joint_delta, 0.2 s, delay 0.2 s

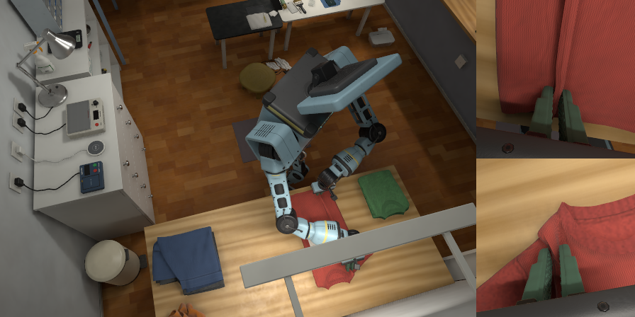R joints 45 28 -47 72 19 -74 70, 561 -323 797, 38 -27 -88, -60 -80 -1, 11. L joints 65 -3 -105 92 56 -80 65, 239 -91 794, 1 0 -100, -61 -79 -1, 9. Torso joints 516. Base. Camera 278 -808 2414, -28 34 -90, 78 63 -1

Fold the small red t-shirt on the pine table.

R489514504514502506500495 L495489498491496499504498 B500500500
